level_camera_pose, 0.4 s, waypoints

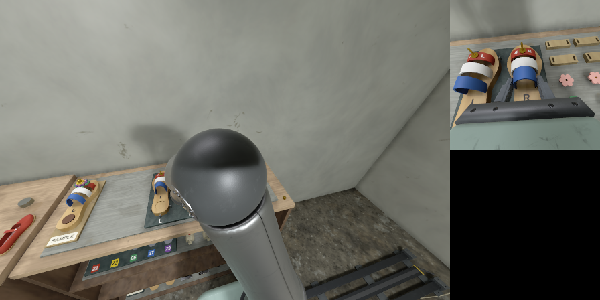R -176 545 469, -18 65 74, 97 -1 24, 49. Base. Camera 624, 0 60 80, 100 0 0
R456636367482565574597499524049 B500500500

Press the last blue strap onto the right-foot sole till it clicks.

R456642367481565574597499525033
